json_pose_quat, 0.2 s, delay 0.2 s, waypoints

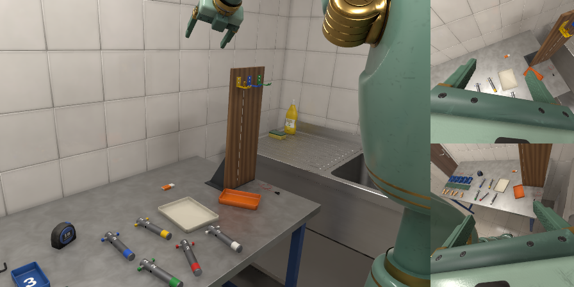R 344 -41 1470, 0 83 -56, 99 -8 -11, 110. L 178 583 1493, 60 46 -65, 42 -88 -24, 93. Camera -765 397 1509, 94 15 -32, 17 -98 4
{"right": {"position": [0.344, -0.041, 1.470], "rotation": [0.351, -0.665, -0.582, -0.309], "gripper": 0.110}, "left": {"position": [0.178, 0.583, 1.493], "rotation": [0.196, -0.897, -0.154, -0.367], "gripper": 0.093}}

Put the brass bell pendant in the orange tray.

{"left": {"position": [0.274, 0.583, 1.471], "rotation": [0.197, -0.894, -0.158, -0.369], "gripper": 0.083}}
